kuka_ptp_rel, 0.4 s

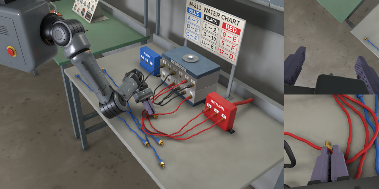R joints -14 39 -9 104 -4 -113 -48, 277 -507 814, -33 -66 -67, -90 44 1, 8. L joints 143 -3 132 71 78 61 -144, 535 396 1314, 0 0 -100, 0 -100 0, 94. Torso joints 463. Base. Camera -764 -975 1771, 72 36 -59, 44 -90 -1

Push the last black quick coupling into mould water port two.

R: PTP_REL {A1 0.06, A2 -0.05, A3 -0.07, A4 -0.15, A5 -0.06, A6 0.08, A7 -0.01}
R: GRIP(3.8)
L: PTP_REL {A1 -0.06, A2 -0.11, A3 -0.15, A4 0.16, A5 -0.04, A6 -0.16, A7 -0.16}
SET_base({forward 0.1, left 0.2, turn_left 0.04})
